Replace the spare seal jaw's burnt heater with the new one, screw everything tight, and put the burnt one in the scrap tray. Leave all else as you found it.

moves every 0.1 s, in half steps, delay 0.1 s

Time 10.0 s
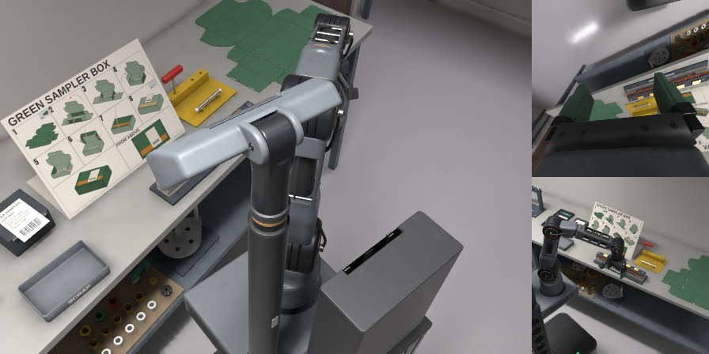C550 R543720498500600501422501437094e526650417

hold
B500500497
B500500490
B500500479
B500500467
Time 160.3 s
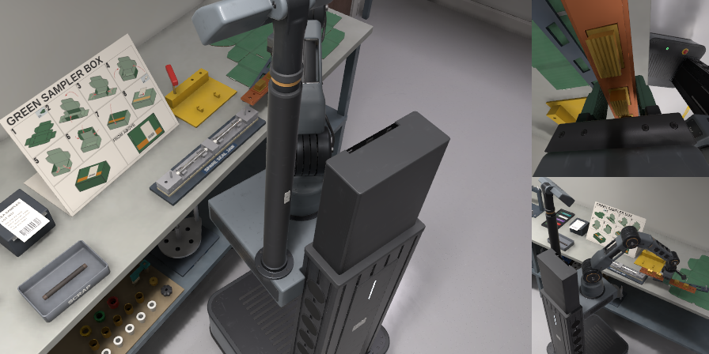C550 R523767585500600500581500442044e528669516

R463480448
R460482447
R459482445
R461482444500500500500
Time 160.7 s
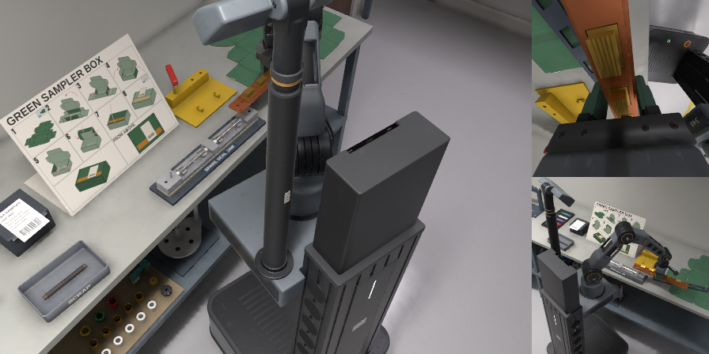C550 R515766574500600501581500441044e525663509

R462484446
R460486447498502501500
R460486447
R462486446
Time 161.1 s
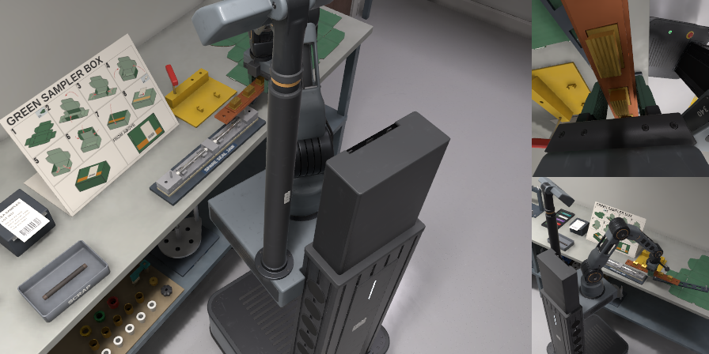C550 R506765562500600500580500440044e522659501

R461486444
R461488444
R460490447500502500500
R462488446
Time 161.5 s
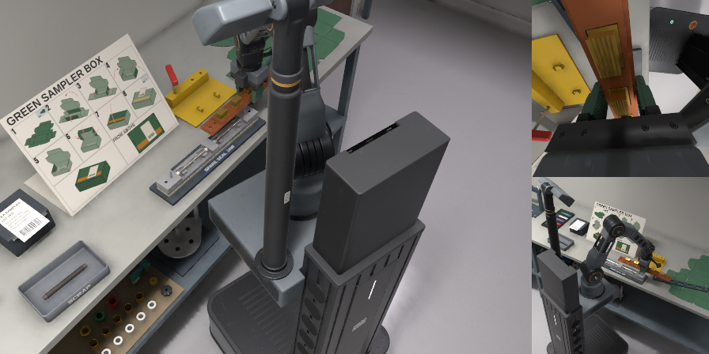C550 R497765551500600501580500440044e520656495

R462488446498500501500
R462490446
R460492447
R460492447
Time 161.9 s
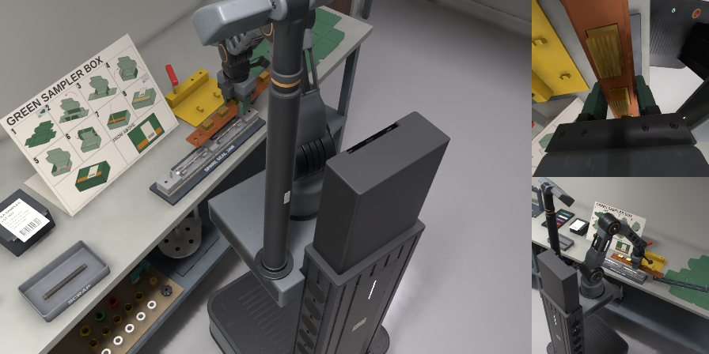C550 R489765539500600501579500439044e518654489

R462492446498502501500
R462492446
R463494448500500500500
R464494452
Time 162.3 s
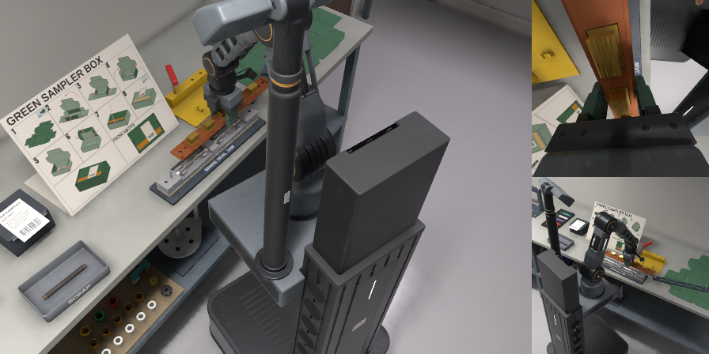C550 R481766529500600500579500438044e516653484

R469496459
R474496465498500501500
R480498471
R484500476
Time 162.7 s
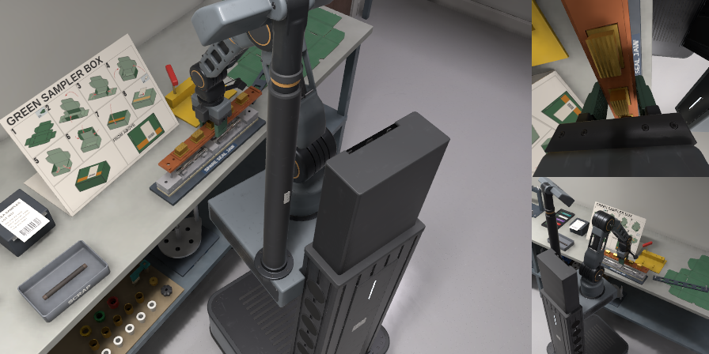C550 R473768519500600500579500438044e513653481

R489502483
R494504491
R497504497
R499504498
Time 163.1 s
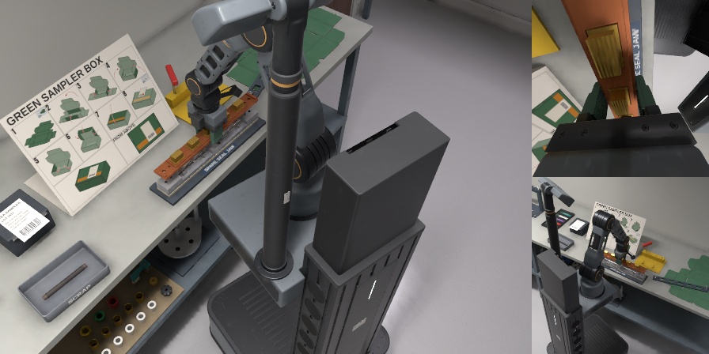C550 R471771516500600500579500438044e510653482

R500500500
R502496499
hold
hold
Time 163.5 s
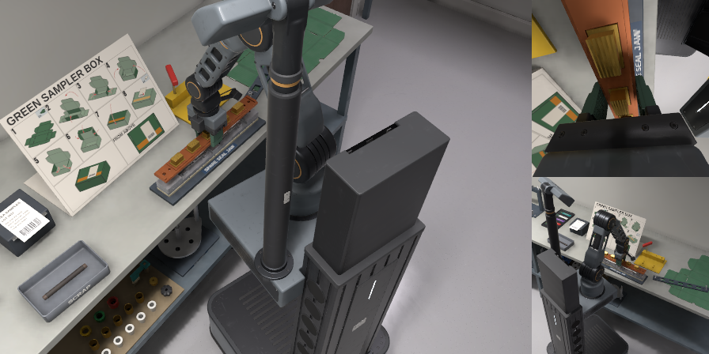C550 R471773516500600500579500438044e508654483

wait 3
R500492500
R500496500
R502498499
R502498499
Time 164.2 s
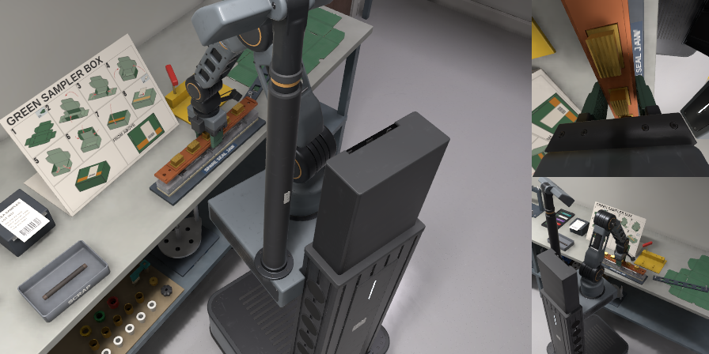C550 R471774516500600500579500438044e508655484

R502498499
R500496500
R500494500
R500490500
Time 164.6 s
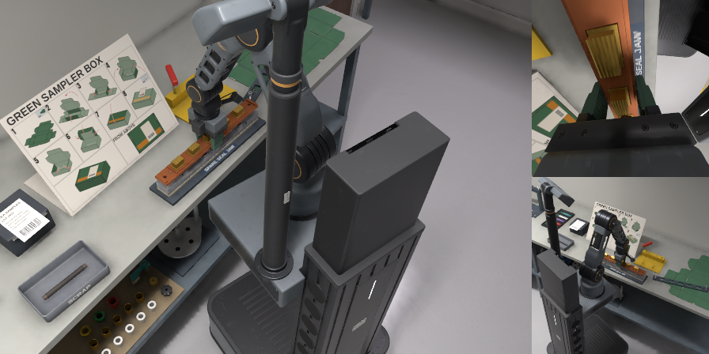C550 R471776516500600500579500438044e507656485

hold
hold
R500492500
R500496500
R500500500
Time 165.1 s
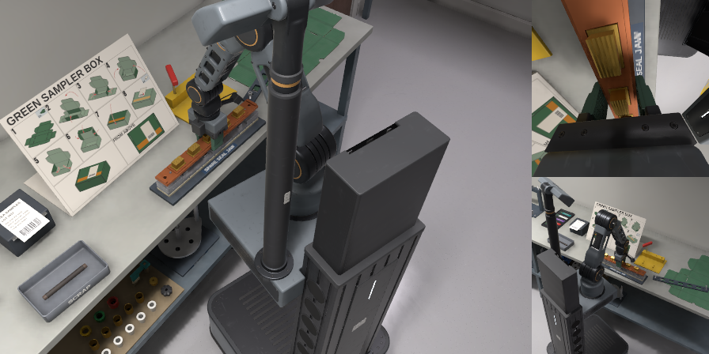C550 R471777516500600500578500438044e506656485

R500502500
R500504500
R500502500
R500506500
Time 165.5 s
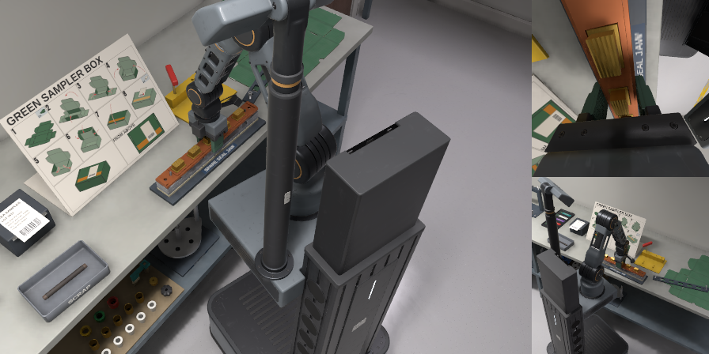C550 R471779516501600500578499438044e504657487

R500510500
hold
hold
R502498499
R501490497
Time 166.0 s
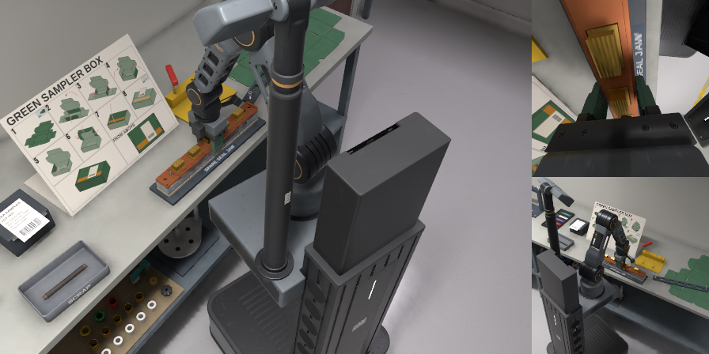C550 R471779516501600499579499438044e504657487

hold
R501494497
R502498499
R502502499
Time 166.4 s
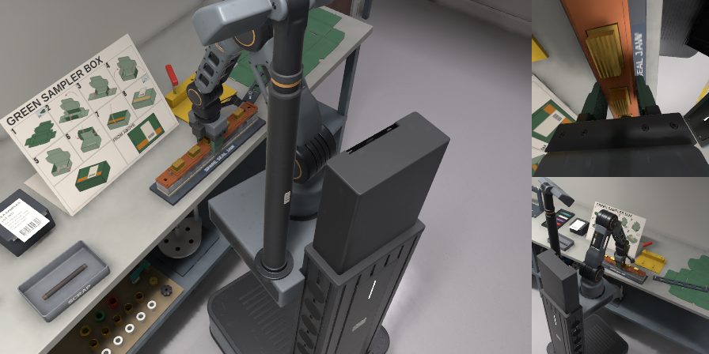C550 R471779516501600500579499438044e505657487

R502504499
R502506499
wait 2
R500498500
R500492500503498503505
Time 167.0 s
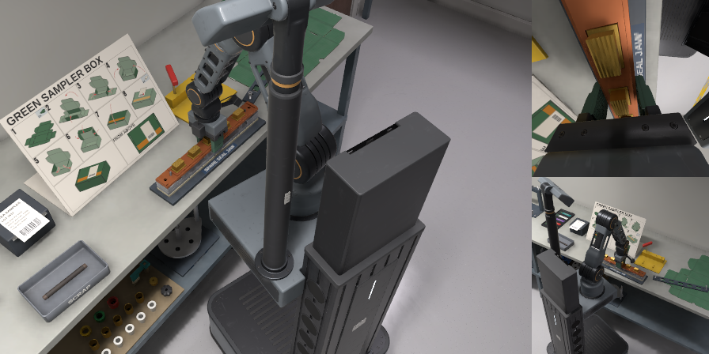C550 R471779516501600499579499438044e504657487

R500490500
hold
R500490500500498500500
hold
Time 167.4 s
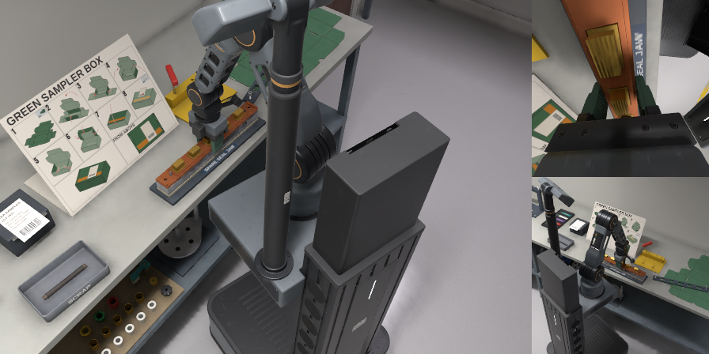C550 R471779516500600500579500438044e505657487

hold
hold
hold
R500488500500500500500
hold
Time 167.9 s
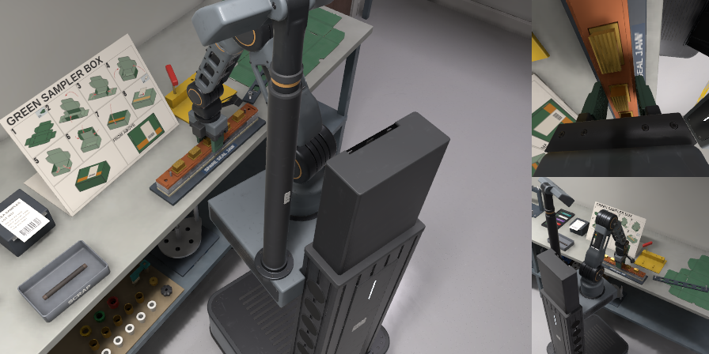C550 R471779516500600500579500438044e505657486

hold
hold
R500488500
hold
hold
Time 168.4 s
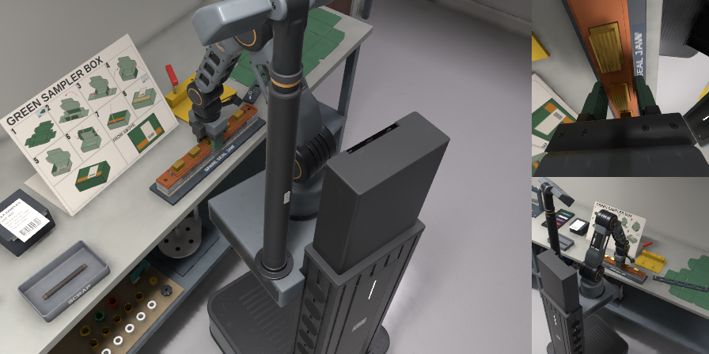C550 R471778516500600500579500438044e505656486

hold
hold
R500502500500500500518
hold
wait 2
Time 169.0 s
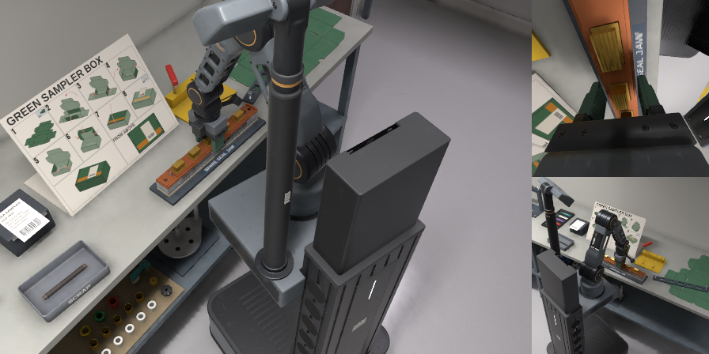C550 R471778516500600500579500438055e505656486

hold
hold
R502496499
R502488499
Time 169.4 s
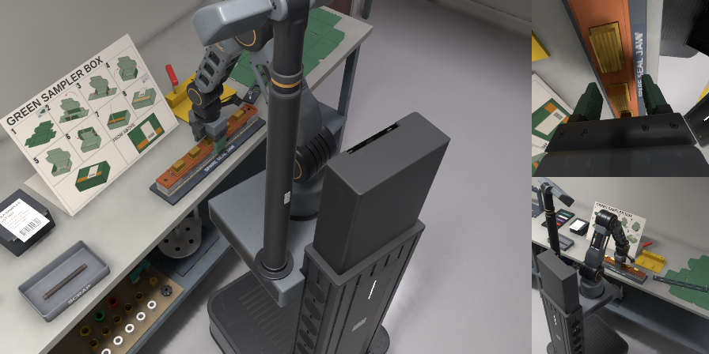C550 R471778516500600500579500438062e505656486

R500476500
R500462500
R502458506500500500496
R508466514500498500500
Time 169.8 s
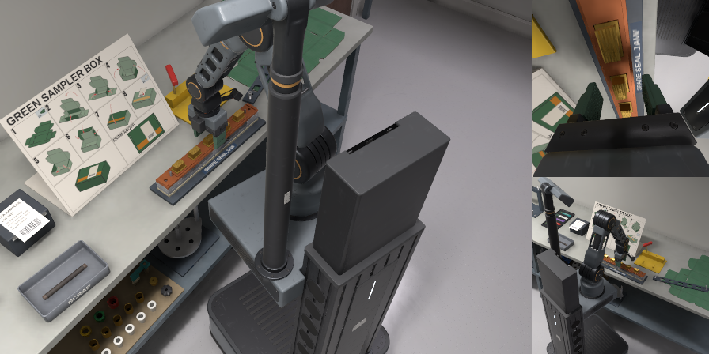C550 R471772516500600500579500438062e509654483

R515476533
R524482557500496500500
R533484579500494500500
R541488594499492498500
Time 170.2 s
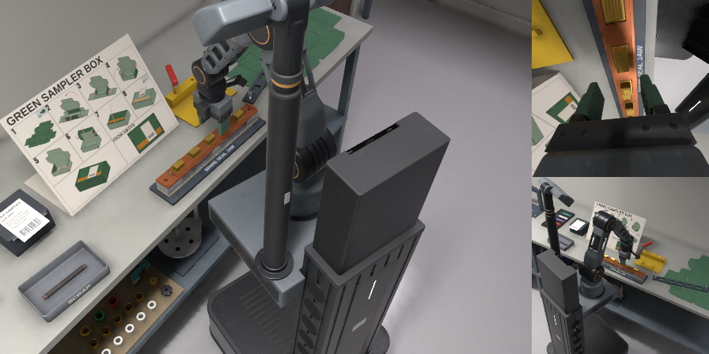C550 R474767523500600500580500440058e513653483

R543492599499492498500
R544494601500492500500
R544496601502492499500
R546496602502494499500
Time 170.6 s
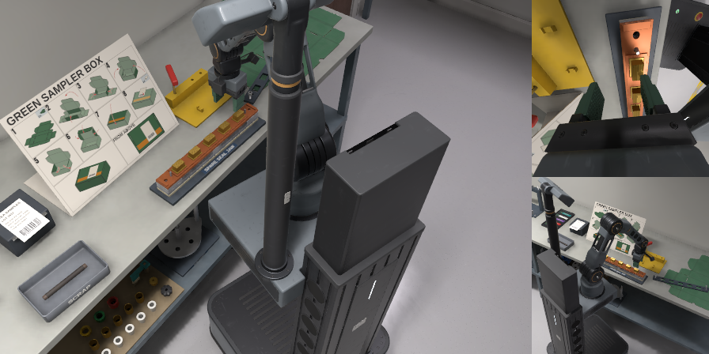C550 R485765546500600499584500445058e515656492

R545498603502494499500
R544500601502492499500
R544502601500492500500
R545504603500492500500
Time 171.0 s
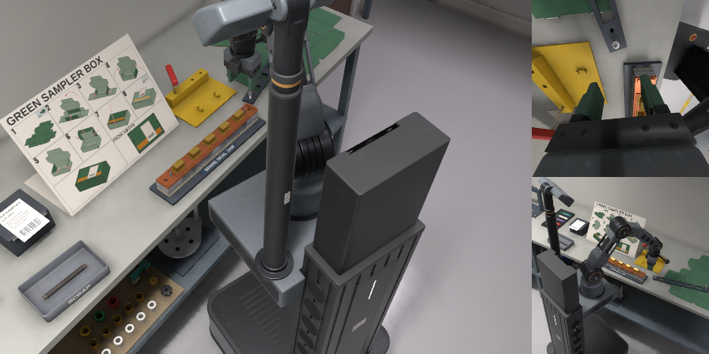C550 R493764565500600500586500449058e516661504

R545506603502492499500
R544506601502492499500
R544508601502494499500
R544512601500494500500
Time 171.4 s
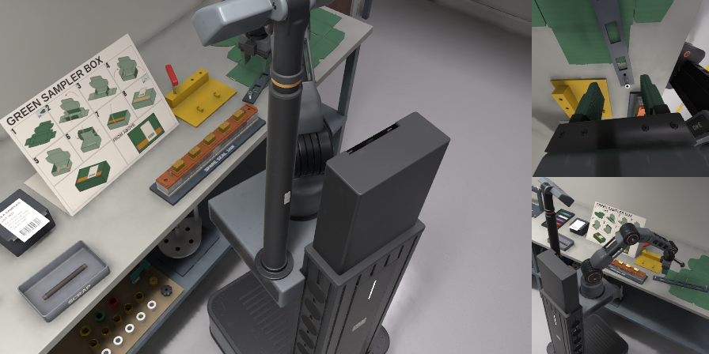C550 R504765590500600500589500455058e519671517

R540518596500492500500
R537522589502492499500
R530526570
R521526548503498501500
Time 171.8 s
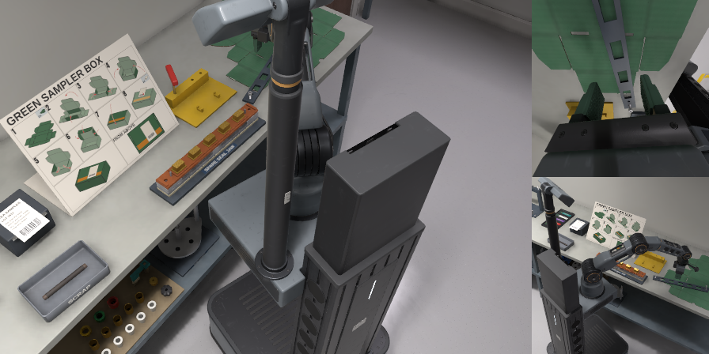C550 R513769609500600500591499459058e523686530

R511524528
R504518511500498500500
R501512504
hold
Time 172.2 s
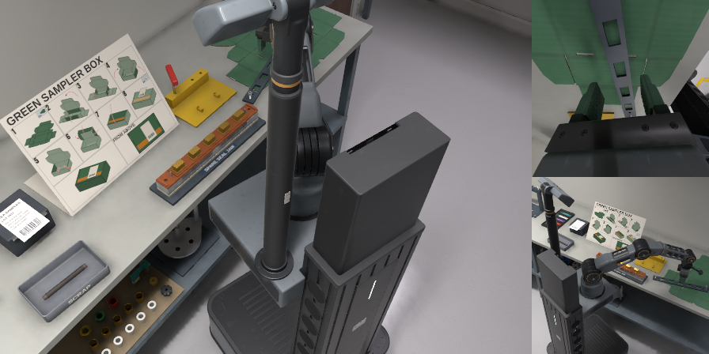C550 R515774614500600499592500461058e524696535

hold
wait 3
R497512499
R497526499
R497542499
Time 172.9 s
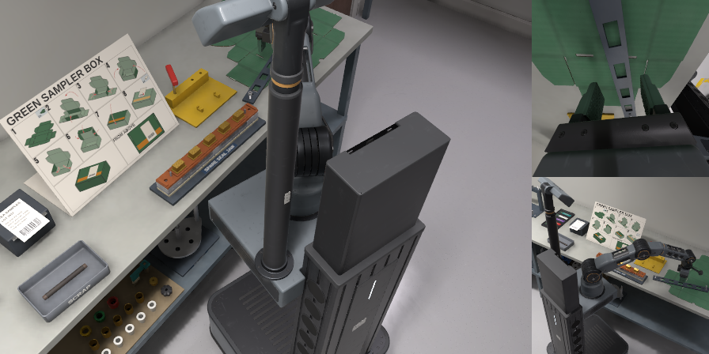C550 R515775615500600500592500461058e524696535

R499550498502500499500
R499550498
R500542500
R500532500
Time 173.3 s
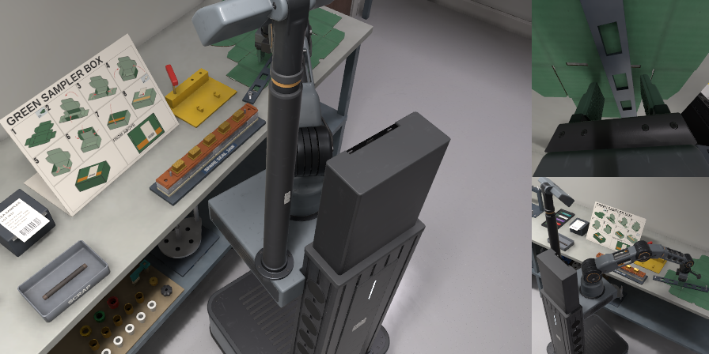C550 R515785614500600500592500461058e523701537

R500518500
R500508500
hold
hold
